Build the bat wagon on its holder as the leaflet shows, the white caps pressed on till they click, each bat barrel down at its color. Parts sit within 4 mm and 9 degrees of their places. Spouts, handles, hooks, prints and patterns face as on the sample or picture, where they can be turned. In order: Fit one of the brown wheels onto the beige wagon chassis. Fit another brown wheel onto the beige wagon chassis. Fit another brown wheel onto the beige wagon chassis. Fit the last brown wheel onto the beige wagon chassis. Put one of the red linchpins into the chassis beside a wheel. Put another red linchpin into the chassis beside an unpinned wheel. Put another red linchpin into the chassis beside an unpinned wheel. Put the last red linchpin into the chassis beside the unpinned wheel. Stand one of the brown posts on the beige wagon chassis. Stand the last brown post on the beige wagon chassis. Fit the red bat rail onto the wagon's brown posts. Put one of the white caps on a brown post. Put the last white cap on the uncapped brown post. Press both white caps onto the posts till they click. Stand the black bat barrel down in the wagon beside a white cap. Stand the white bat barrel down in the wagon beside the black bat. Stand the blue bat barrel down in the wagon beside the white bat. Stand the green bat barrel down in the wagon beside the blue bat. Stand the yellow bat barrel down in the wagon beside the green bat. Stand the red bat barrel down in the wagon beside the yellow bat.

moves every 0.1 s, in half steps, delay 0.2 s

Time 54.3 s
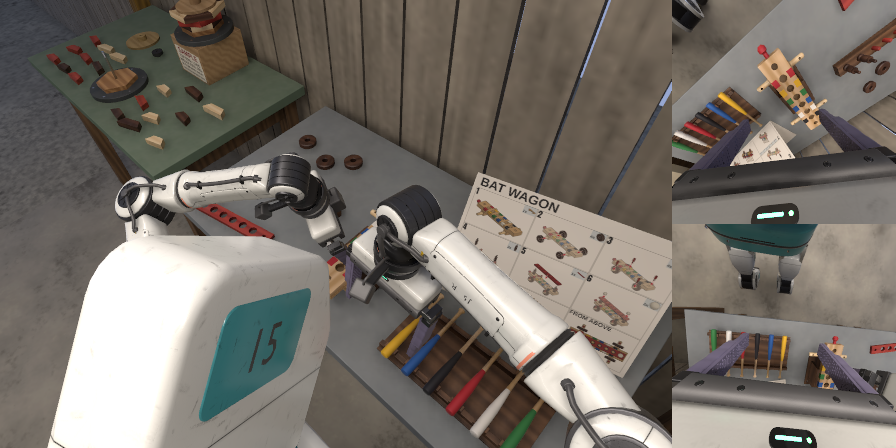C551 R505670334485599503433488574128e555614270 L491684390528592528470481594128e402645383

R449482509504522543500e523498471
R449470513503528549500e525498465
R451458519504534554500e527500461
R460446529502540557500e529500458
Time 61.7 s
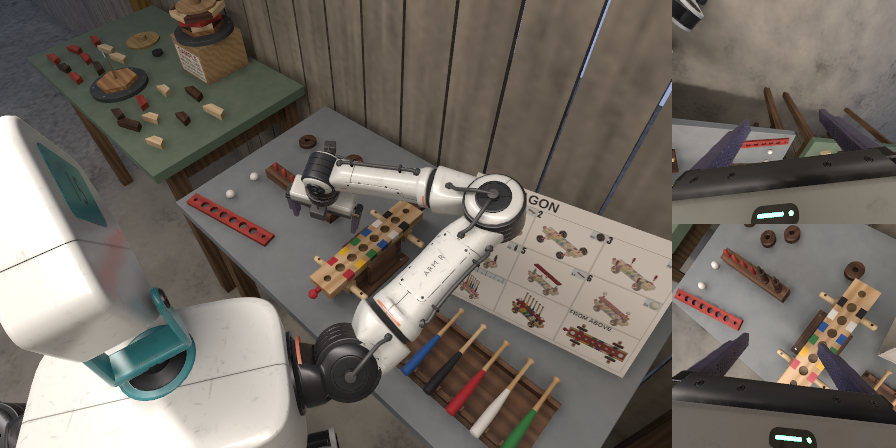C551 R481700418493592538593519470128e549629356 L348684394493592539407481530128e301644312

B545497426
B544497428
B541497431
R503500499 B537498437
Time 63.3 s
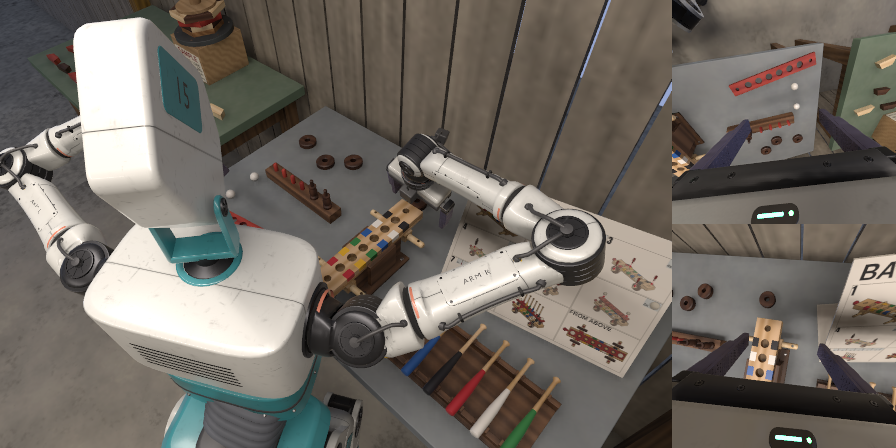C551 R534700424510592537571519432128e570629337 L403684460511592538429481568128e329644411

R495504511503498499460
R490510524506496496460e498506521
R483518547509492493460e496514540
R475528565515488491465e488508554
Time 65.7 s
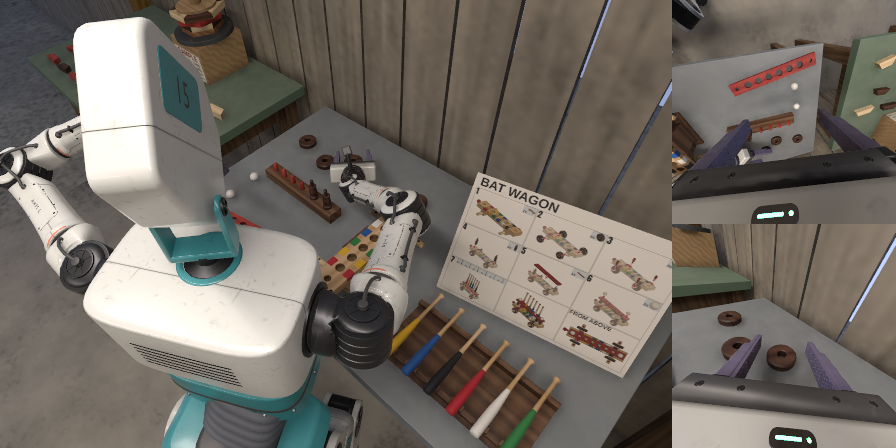C551 R494738518499535594600501500082e522676396 L403684460511592538429481567128e329644411

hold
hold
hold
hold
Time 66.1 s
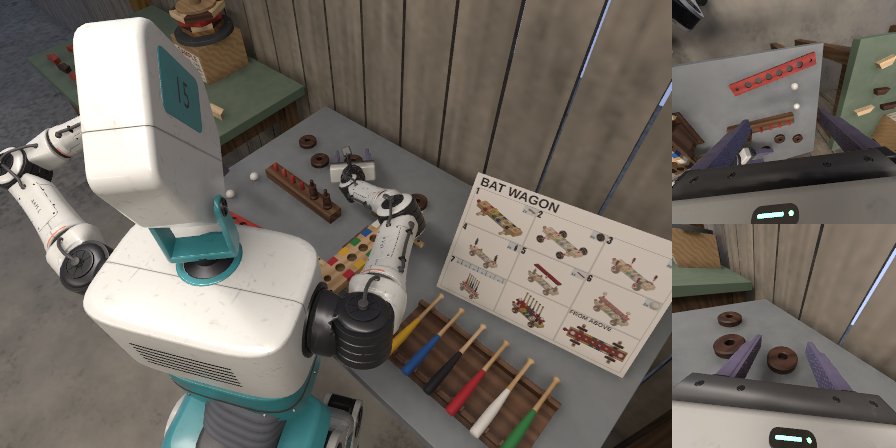C551 R493738519499534594600500501082e520678396 L403684460511592538429481568128e329644411

hold
R501504503501500498500
R502512505
R500526506
R498534504
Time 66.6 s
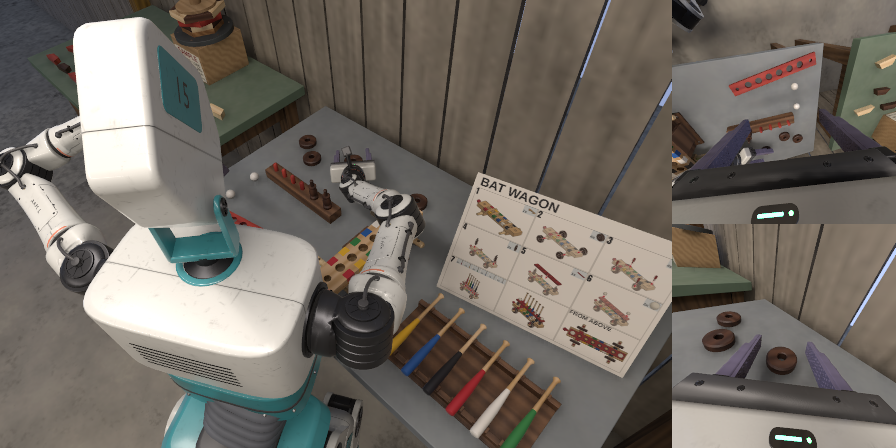C551 R494738520499534594600500501082e519678396 L403684460511592538429481568128e329644411

R499532502
R500522500
R500512500
hold
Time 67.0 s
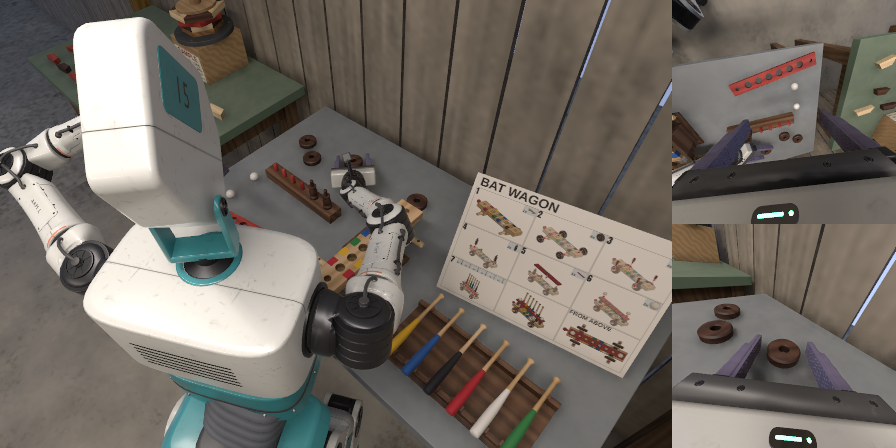C551 R493745521499534594600500501082e514684395 L403684460511592538429481568128e329644411

hold
R500500500500500500460
R500500500500500500460
R500500500500500500460
hold
R500500500500500500460
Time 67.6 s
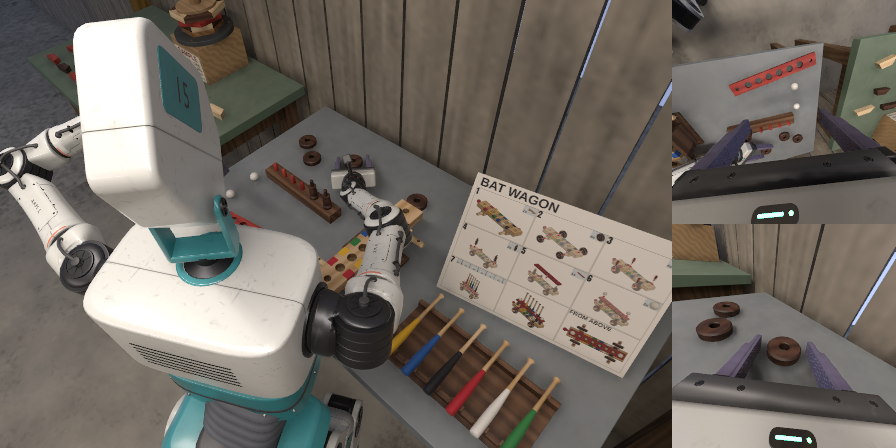C551 R493746521499534594600500501082e513685395 L403684460511592538429481568128e329644411

R500500500500500500490
R500500500500500500490
R500500500500500500490
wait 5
R500488500 L508506508501500498460
R501476498 L517514516502498496460
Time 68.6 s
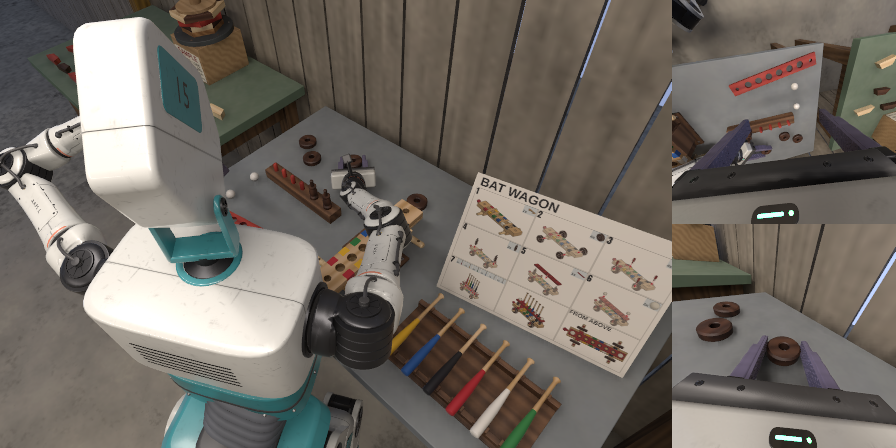C551 R493746521499534594600500501060e513685395 L403684460511592538429481568128e329644411

R506460492498506506500 L531526528502498494460
R514446482497510512500 L546538541505496493500
R519440469494516519500e558430502 L558548553506494490476
R523442460492522525500e556430495 L567554558507494488500
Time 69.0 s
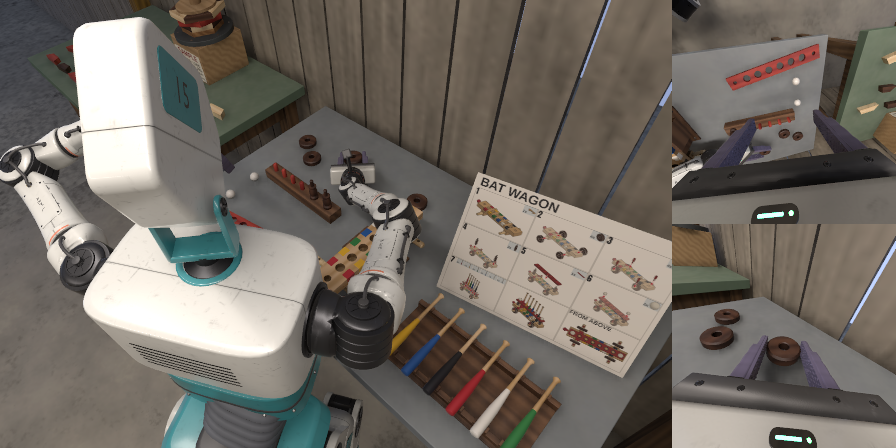C551 R494739519501535594600503498060e518681395 L409688465513591539427482566096e331645413

R526442454492524525500 L568556561507496488500
R526442454494524526500 L569556563507496488500
R526442454493524527500 L571554564510494487500
R524442454493524527500 L569556563510494487500
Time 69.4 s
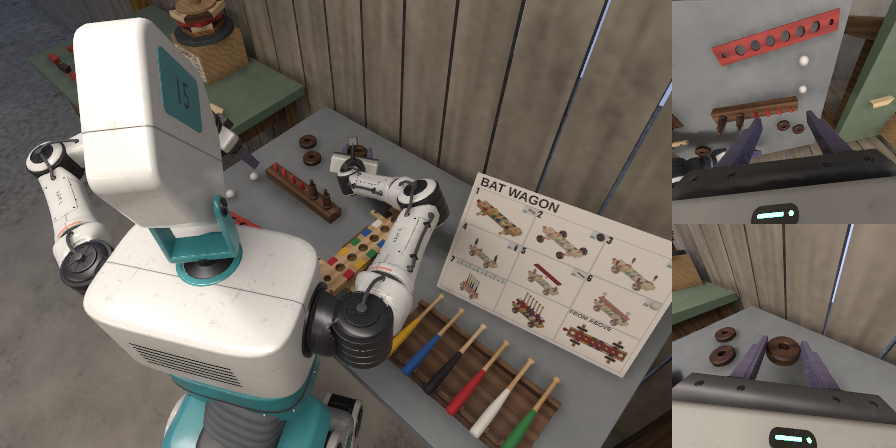C551 R499726510509540591596519482060e530667394 L423700477519588543423485563082e339650421

R525446452493524527500 L570556562508494486500
R527452451493526527500 L569554563507494488500e558526527
R529460447493526527500 L569554563509494489500e562526524
R531468441493524527500e538472472 L569554563510494487500e563534520
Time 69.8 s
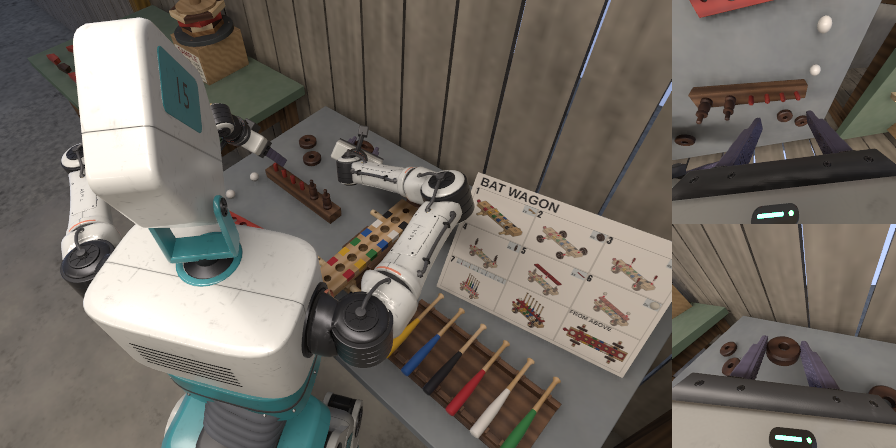C551 R504714499516547587586537464060e540657389 L438712491524584549419490558082e351657427

R533476438491524527500 L569556563508494486500e566542514
R534484434493524527500 L569554563508494486500e573538513
R536496429493526527500 L569556563509494489500
R537498427493526527500 L569552563509494489500
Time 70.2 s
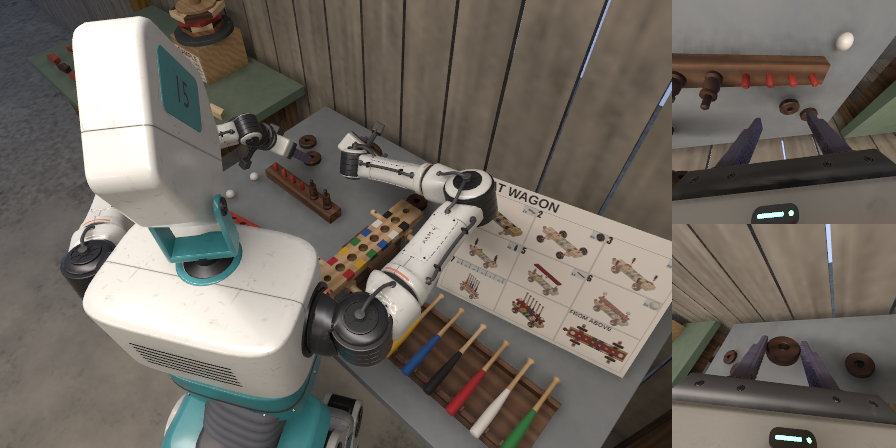C551 R511708486520556580569550448060e549651383 L453724505529579554416494554082e366664432

R535500426491526527500 L561546556507494488500
R536502424491526527500 L552540548506496490500
R538504425493524527500 L535528534506498492500
R538504425493524527500e540496441 L521516522504498495500
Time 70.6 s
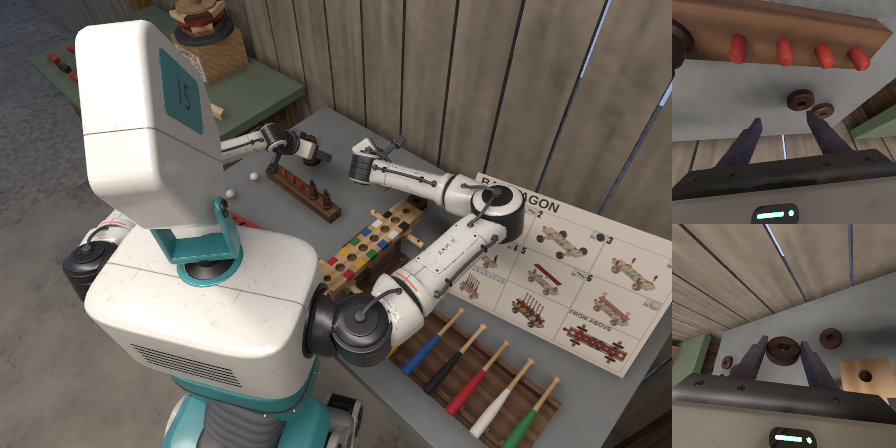C551 R518708469523565573547558434060e558651373 L467736517533574559414499550082e384673432

R536504424493526527500 L510506513
R534504423491526527500
R534504423491524527500
R536502424493524527500
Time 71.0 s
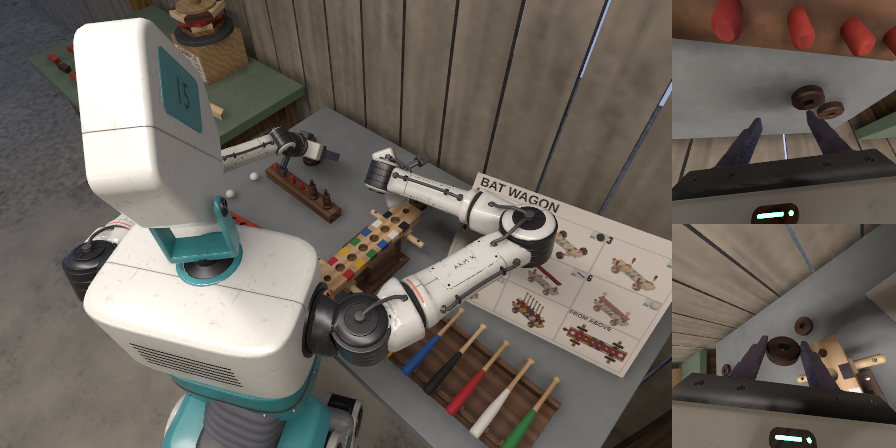C551 R526709452521573565521562424060e567651360 L471739521535571561413500549082e394676431

R536502424493526527500
R533504425491526527500
R530508428492524525500
R529512432492524525500
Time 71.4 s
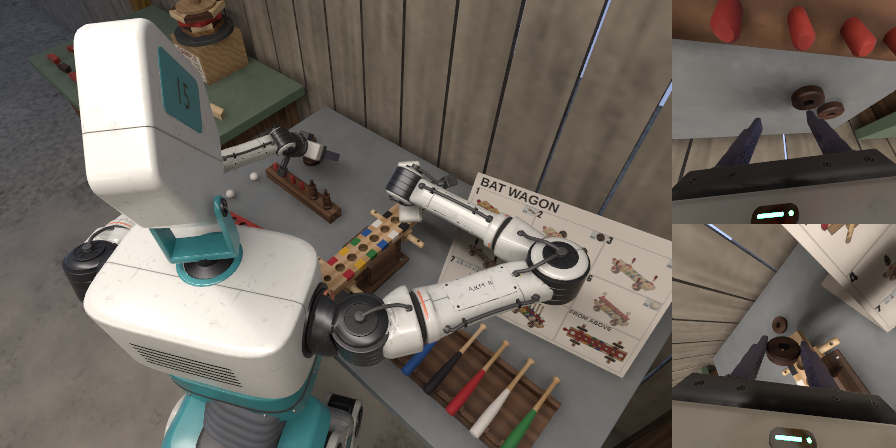C551 R534709435517580558494559420060e573653344 L471739521535571561413500549082e394676431

R525520441491524527500
R520530452491524527500
R514540462491524527500
R509548473493524527500
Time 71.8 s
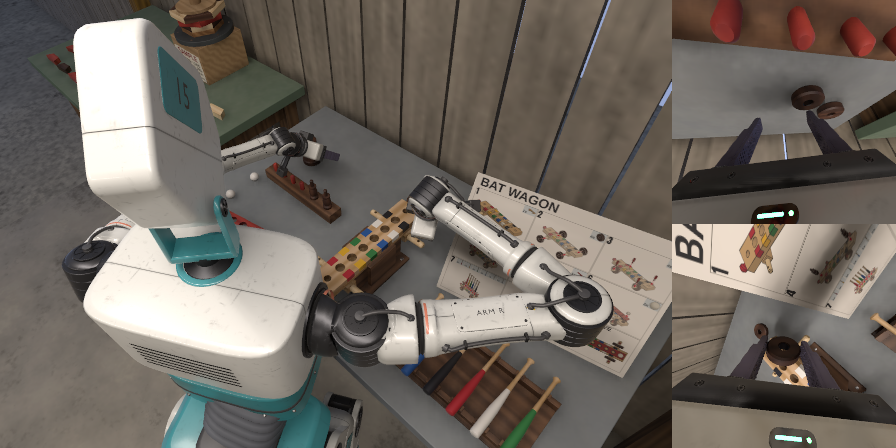C551 R540713421510586550468550420060e576655327 L471739521535571561413500549082e393676431

R505558483494524526500
R500566489492522525500
R498562495493520523500
R496552498496518520500
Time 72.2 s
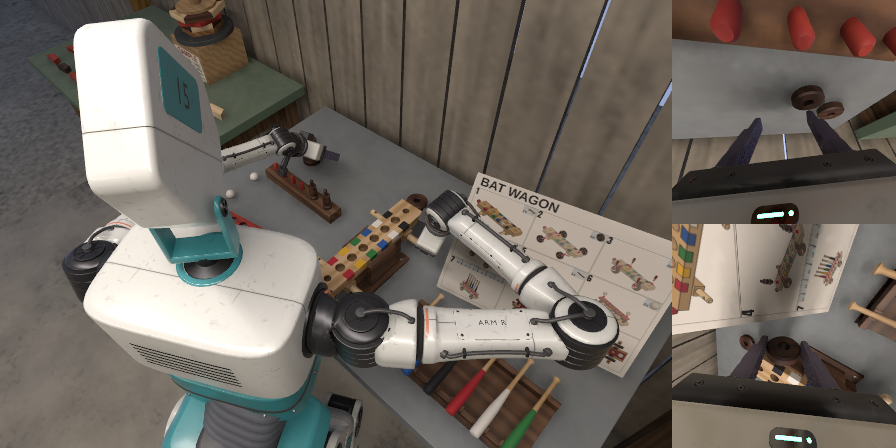C551 R541724416501590544445537425060e576657320 L471739521535571561413500549082e393676431

R498538499496514514500
R500522500497508507500
R498510499
hold
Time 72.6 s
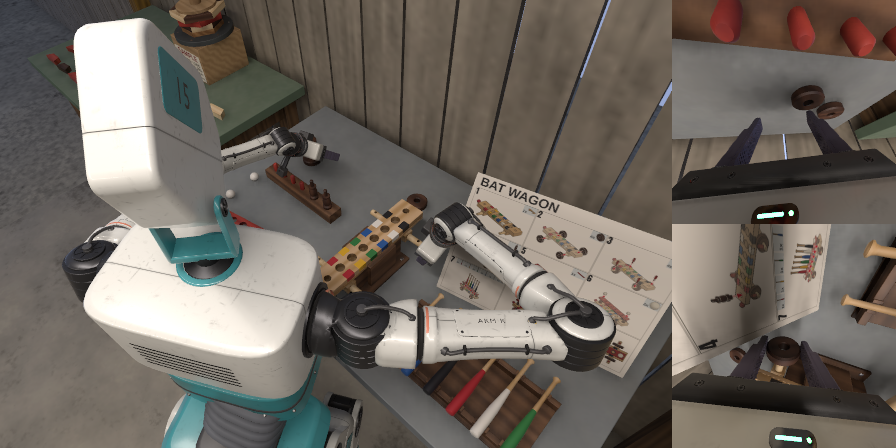C551 R541735416494591541432526432060e576659320 L471739521535571561413500549082e393676431

hold
hold
R501500503
R500500506
R493500512e503494514
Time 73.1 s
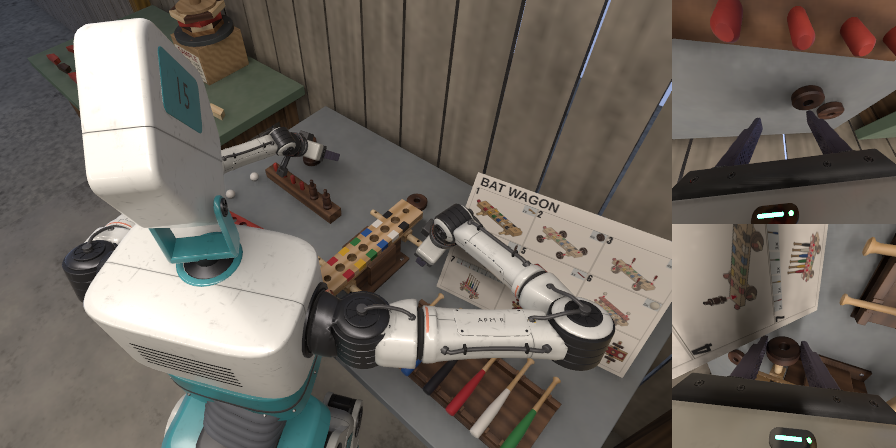C551 R541735416494591541431526432060e576660321 L471739521535571561413500549082e393676431

R487500516e501494524
R480500522
R477500523
R477500525
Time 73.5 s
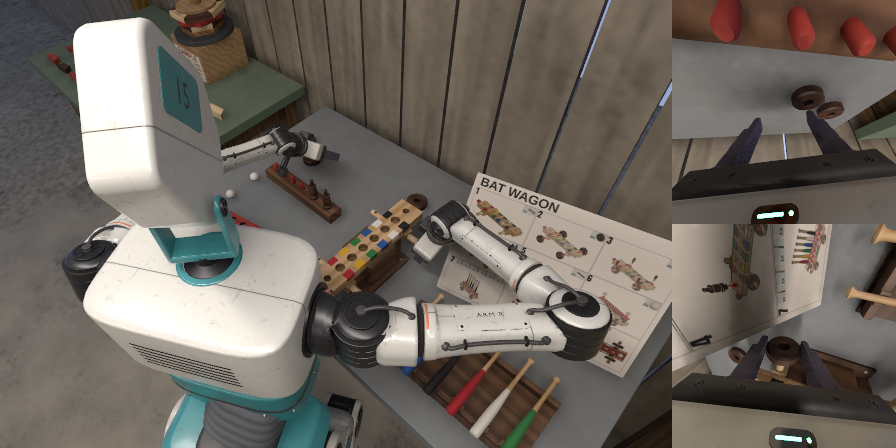C551 R539735418494591541431526432060e576659324 L471739521535571561413500549082e394676431

R477500525
R481500520
R485500515
hold
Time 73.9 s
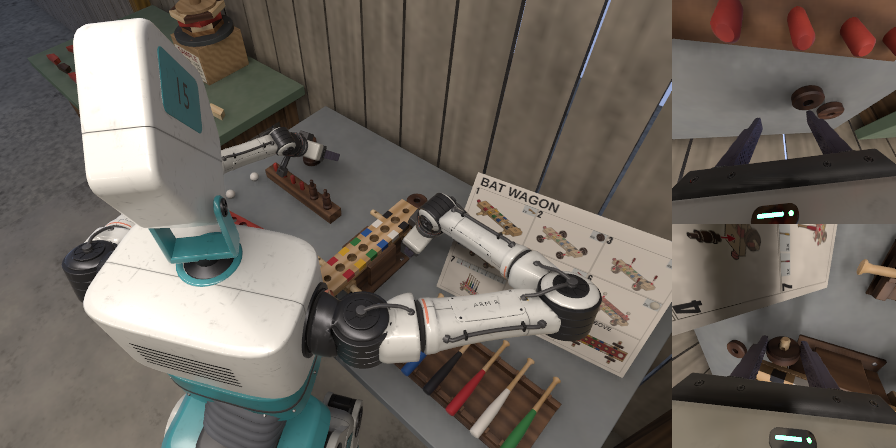C551 R534735424494591541431526432060e576659332 L471739521535571561413500549082e394676431

R497500503
hold
hold
R500500500500500500514
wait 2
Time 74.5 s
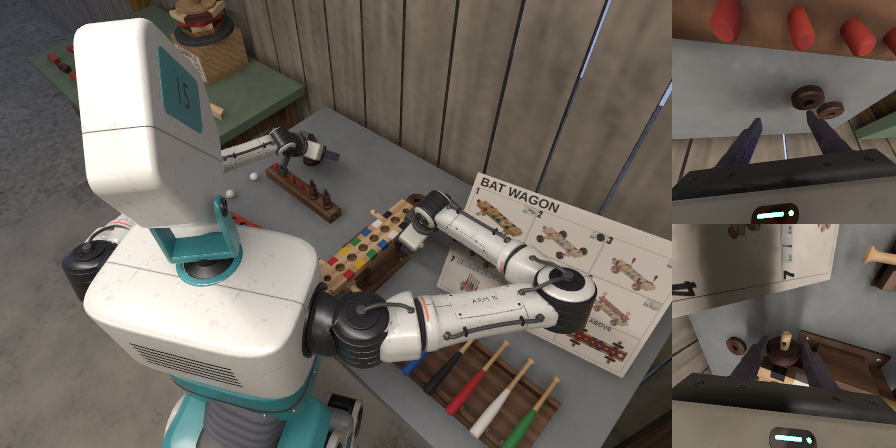C551 R532735425494591541431526432060e575659335 L471739521535571561413500549082e394676431

hold
R501500498 L497500501
R506494492 L478500510
R511484485 L458502522
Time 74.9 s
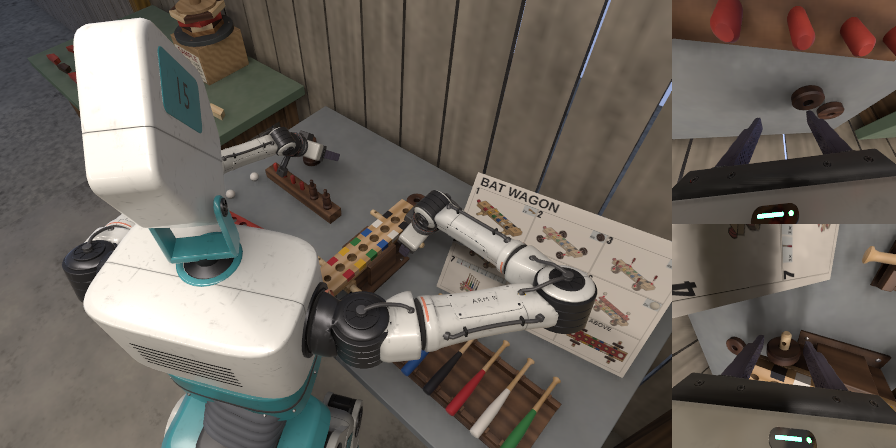C551 R532735425494591541431526432074e575659335 L471739521535571561413500549082e393676431

R514470478501504503500 L450502527501500498500
R518456473501508503510 L453502524
R516444487500516504500 L472500514
R511440509500524506500
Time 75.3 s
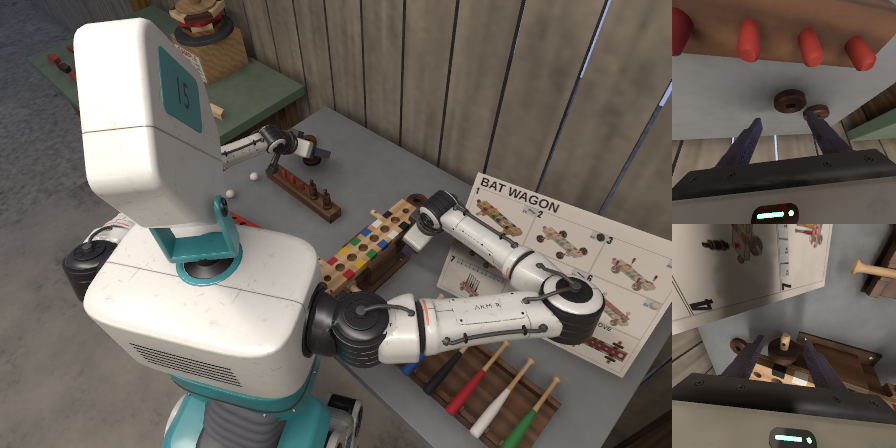C551 R535731421494591542430525434074e576659330 L463739526535571561413500549082e389676431

R508446534499530508500 L499500502
R504458554501532509500
R503474575501532509500e490484570
R505488591501532509500e485486583
